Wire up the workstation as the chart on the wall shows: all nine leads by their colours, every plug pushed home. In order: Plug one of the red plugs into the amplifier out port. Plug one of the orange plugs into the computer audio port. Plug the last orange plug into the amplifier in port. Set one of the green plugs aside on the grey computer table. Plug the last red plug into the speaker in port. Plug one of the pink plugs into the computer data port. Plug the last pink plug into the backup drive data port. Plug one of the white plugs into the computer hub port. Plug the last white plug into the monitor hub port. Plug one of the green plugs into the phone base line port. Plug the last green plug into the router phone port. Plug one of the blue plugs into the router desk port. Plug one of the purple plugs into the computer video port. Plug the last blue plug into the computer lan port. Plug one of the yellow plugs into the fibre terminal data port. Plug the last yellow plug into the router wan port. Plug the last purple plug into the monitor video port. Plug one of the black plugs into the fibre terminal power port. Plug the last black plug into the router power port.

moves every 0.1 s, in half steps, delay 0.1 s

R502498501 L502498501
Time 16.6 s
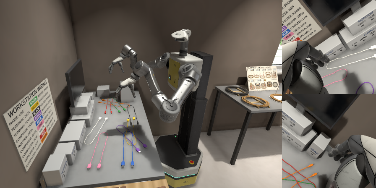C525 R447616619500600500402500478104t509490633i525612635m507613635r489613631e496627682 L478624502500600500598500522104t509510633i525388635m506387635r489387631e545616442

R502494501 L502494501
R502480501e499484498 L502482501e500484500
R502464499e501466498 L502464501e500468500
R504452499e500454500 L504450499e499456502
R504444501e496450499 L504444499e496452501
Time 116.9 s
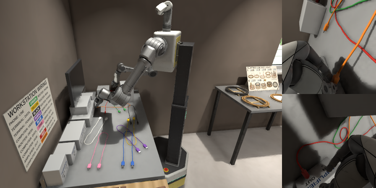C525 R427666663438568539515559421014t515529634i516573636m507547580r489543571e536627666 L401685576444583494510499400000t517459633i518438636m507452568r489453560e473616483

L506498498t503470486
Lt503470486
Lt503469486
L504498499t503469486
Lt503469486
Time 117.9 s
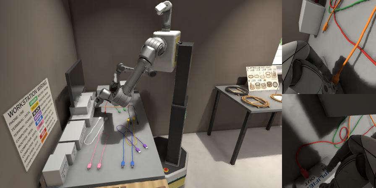C525 R427666663438568539515559421014t515529634i516573636m507547580r489543571e536627666 L402686576442581494510500400000t517459633i517438636m507452568r489453560e475618483

L489498497t501479491i504524489
L484498496t502475489i505527487
L482498495t502472488i506530485
L480498495t503469486i505533483m500501501
L480500495t503470486i505533483
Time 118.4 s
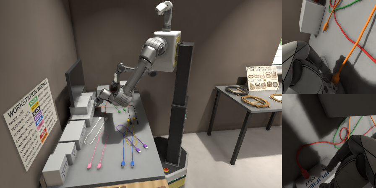C525 R427666663438568539515559421014t515529634i516573636m507547580r489543571e536627666 L401685576441581494510500400000t517460633i518438635m507451567r489453560e475617484

Lt503470486
L488500495t503470486
L499498496t503470486
L503498497t503470486
L504500499t504470486
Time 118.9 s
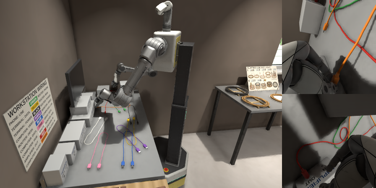C525 R427666663438568539515559421014t515529634i516573636m507547580r489543571e536627666 L401686576441580494510499400000t517460633i518438636m507452568r489453560e475618483

L504498499t504469486
Lt504469486
Lt504469486
Lt503470486
Lt503474488i505529486
Lt501489496i502513495
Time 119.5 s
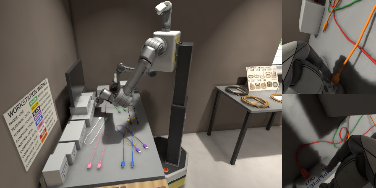C525 R427666663438568539515559421014t515529634i516573636m507547580r489543571e536627666 L401686576441580494510499400000t517460633i518438636m507452568r489453560e476618483

Lt500501500i500499500
hold
hold
L502498499t500501500i500500499
Lt500502500i500499500
Lt500503500i500498500
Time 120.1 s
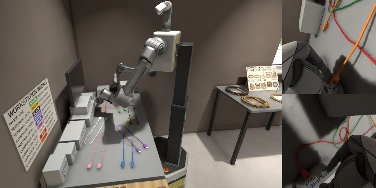C525 R427666663438568539515559421014t515529634i516573636m507547580r489543571e536627666 L402686576441580493510499401002t517462634i518435636m507452568r489453560e476618483

hold
Lt500501500
Lm500500502r500501502
L506498500500498500500t500501500i499500499m500503504r500502506
L511498501501496498500i499500500m500501508r500503507
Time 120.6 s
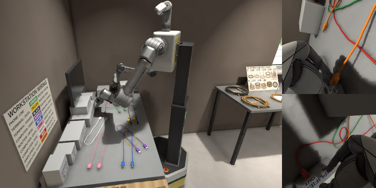C525 R427666663438568539515559421014t515529634i516573636m507547580r489543571e536627666 L402686576441580493511499401005t516464634i518433636m507453570r489455562e476618483

L513500501501494496500t500501501i499500500m500500505r500502507
L513500501501494496500m500500503r500501505
Lm500500502r500500504
L504498501m500500502
Lm500499504
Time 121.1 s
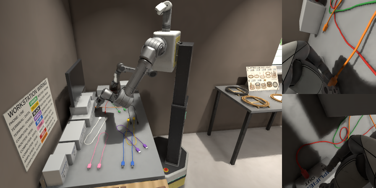C525 R427666663438568539515559421014t515529634i516573636m507547580r489543571e536627666 L404686576443582492514500401006t516465635i517433636m507454576r489457570e478619484

Lm500500502
Lm500500502
Lm500500502
Lt500498500i500502500
Lt501495500i501505500
Lt501494500i501506500
Lt501495500i500501500
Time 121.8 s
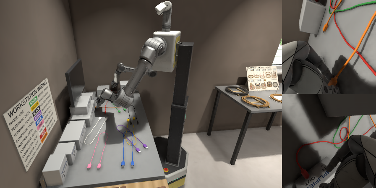C525 R427666663438568539515559421014t515529634i516573636m507547580r489543571e536627666 L404686576443582492514500401003t516463635i517435636m507453580r489457571e478619484

Lt500498499i500504499
Lt500493497i501510497m500500499r500500499
Lt501488496i502516495m500500496r500500497
Lt501484494i503518493
Lt501484495m500500496r500500497
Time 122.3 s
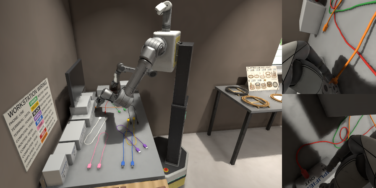C525 R427666663438568539515559421014t515529634i516573636m507547580r489543571e536627666 L404686576443582492514500401000t517461634i517437636m507453579r489457570e478619484

Lt501484495m500500497r500500497
Lt501484495i503516494m500500497r500500497
Lt501484494m500500497r500500497
Lt501484494m500500497r500499497
Lt501483494i503518493m500500497r500499497
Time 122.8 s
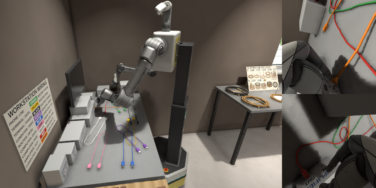C525 R427666663438568539515559421014t515529634i516573636m507547580r489543571e536627666 L404686576443582492514500401000t517460634i518437636m507453573r489456564e478619484

Lt503473488i505528487m500500497
L500498500t503468485i506533483m500499497r500499498
L498498499t503468485
L495496497t503468485m500499498r500498499
L491498496t503468485
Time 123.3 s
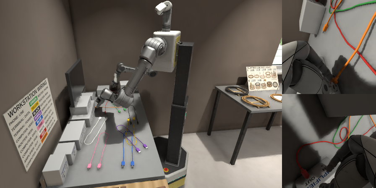C525 R427666663438568539515559421014t515529634i516573636m507547580r489543571e536627666 L404686576443582492514500401000t517459634i517438636m507452569r489454561e477619484

L487498498t503468485
L482498497t503469485
L482500495t503469485
L482500495t503469485
Lt503469485
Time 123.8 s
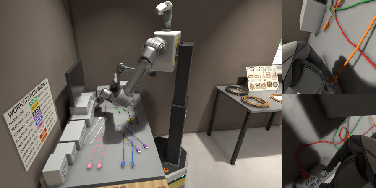C525 R427666663438568539515559421014t515529634i516573636m507547580r489543571e536627666 L402686576444582492514500401000t517459634i517437636m507451568r489453561e476618484

L495498497t503469485
L501498498t503469486
L506498498t503469486
L508498498t503469486
Lt503469485
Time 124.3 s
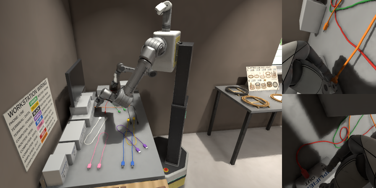C525 R426666663438568539515559421014t515529634i516573636m507547580r489543571e536627666 L403686576443582492514500401000t517459634i517437636m507451568r489453561e477619484

L506498498t503469485
Lt503469485i507534483
Lt503469485
Lt502473488i505529486
Lt500488496i502513495
Lt500501500i499500500
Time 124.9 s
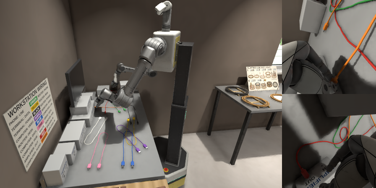C525 R427666663438568539515559421014t515529634i516573636m507547580r489543571e536627666 L403686576443582492514500401000t517459634i518437636m507451568r489453561e477619484

Li499500500
Lt500501500i500500499
Li500500499
Lt500502499i500499499
Lt499506500i500496500m500500502r500501502
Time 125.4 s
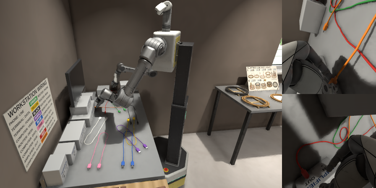C525 R427666663438568539515559421014t515529634i516573636m507547580r489543571e536627666 L403686576443582492514500401002t517461634i517434636m507451568r489453561e477619484

Lt499509500i500492499m500501505r500502505
Li500494500m500503506r500501506
Li499498500m499500505r500501506
Lm499499505r500501505
Lm500499504r500501504
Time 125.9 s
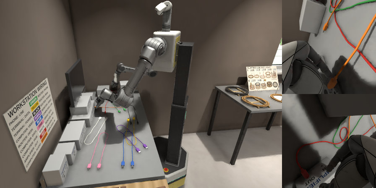C525 R427666663438568539515559421014t515529634i516573636m507547580r489543571e536627666 L403686576443582492514500401014t515470634i516427635m507453574r489455568e477619484

Li500501500
Lm500500502
L506488500m500500502
L511474503
L517456508501502498500m500500502
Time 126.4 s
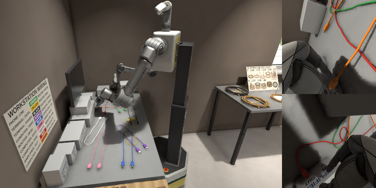C525 R427666663438568539515559421014t515529634i516573636m507547580r489543571e536627666 L404684576443582492514500401014t515470634i516428635m507453579r489456571e477619483

L518444518502504493500
L512454549501508483500
L503474584501516473500
L496488603500520465500
L494492610501522458500
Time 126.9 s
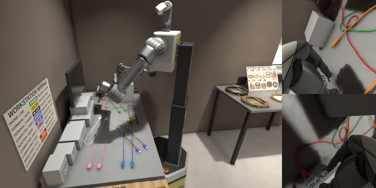C525 R427666663438568539515559421014t515529634i516573636m507547580r489543571e536627666 L407675589455590497505500400014t515470634i516428635m507453580r489456571e465611486

L495492607500524456500
L497492605498522457500
L495494599496520464500
L495494591496516470500
L498500573498512478500
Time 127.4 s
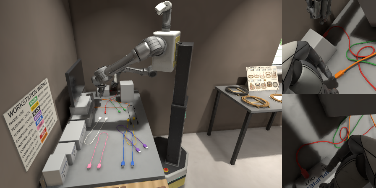C525 R427666663438568539515559421014t515529634i516573636m507547580r489543571e536627666 L406676617490599500485499401014t515470634i516428635m507453580r489456571e440590516

L503508553499508484500
L504508528500504492500
hold
L501498498500500500500
hold
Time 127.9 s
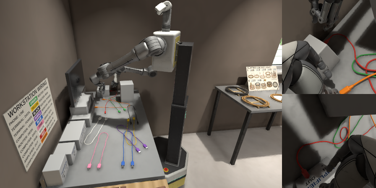C525 R427666663438568539515559421014t515529634i516573636m507547580r489543571e536627666 L406677627500600500480500402014t515470634i516428635m507453580r489456571e441589536

hold
hold
hold
L503496497
hold
L503496497
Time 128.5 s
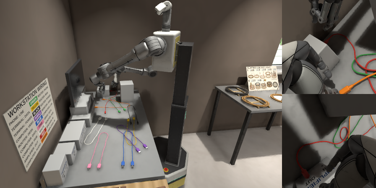C525 R427666663438568539515559421014t515529634i516573636m507547580r489543571e536627666 L406677627500600500480500402014t515470634i516428635m507453580r489456571e441589536

hold
hold
L500524494498502494500
L500548492497502490500
L505552495
L503542497499500498500
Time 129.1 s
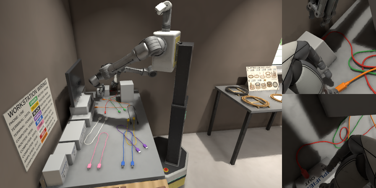C525 R427666663438568539515559421014t515529634i516573636m507547580r489543571e536627666 L406683626504600499479500402014t515470634i516428635m507453580r489456571e444592542

L503530497
L506520498
L506508498
hold
hold
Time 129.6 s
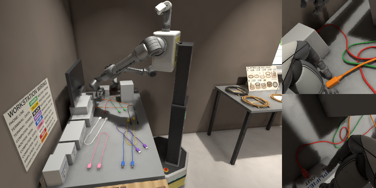C525 R427666663438568539515559421014t515529634i516573636m507547580r489543571e536627666 L406691626505600499479500402013t515470634i516428635m507453580r489456571e450595553

hold
hold
L505496495i500501500
L505494495
L505494495
hold
